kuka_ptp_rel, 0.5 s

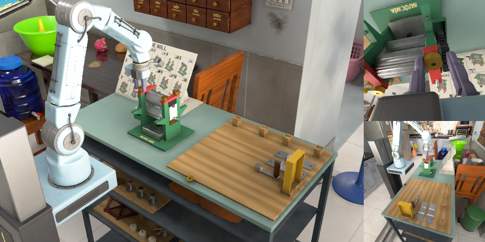R joints 4 13 6 117 -18 59 168, 459 7 213, 0 0 -100, 0 100 0, 32. Torso joints 544. Base. Camera -562 -1096 955, 64 57 -52, 65 -76 -3

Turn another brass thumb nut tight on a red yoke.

PTP_REL {A1 5.23, A2 1.60, A3 6.46, A4 -2.02, A5 -2.39, A6 1.23, A7 -44.40}
